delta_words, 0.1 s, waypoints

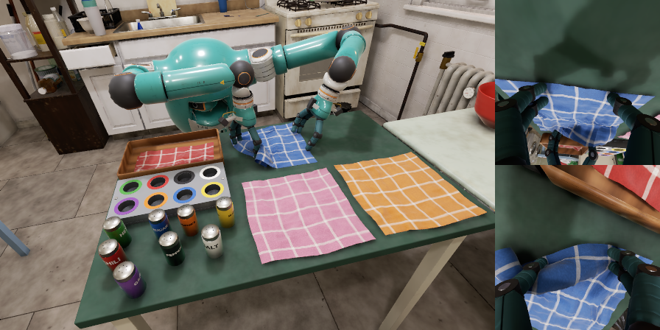R -33 463 695, -1 100 1, -59 -1 81, 90, tips 0 -54 145, 12 52 147, -12 54 147. L 155 461 727, -42 91 -5, 20 4 -98, 89, tips 0 54 145, 12 -53 147, -12 -52 147. Base. Camera 480, -4 61 79, 100 6 0

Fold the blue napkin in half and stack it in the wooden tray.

R left 2 down 3 near 2 cw 2 open 1t500500500i500500500m500501500 L down 2 away 1 tipnear 1 open 1t500500500i500499500m500500500 B500501500
